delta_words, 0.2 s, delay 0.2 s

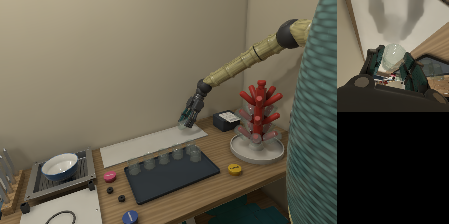R 46 589 1109, -53 80 -30, 49 -1 -87, 51. Camera 673, -4 42 91, 100 9 0

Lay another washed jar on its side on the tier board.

R down 39 tipnear 1 tipleft 2 close 10
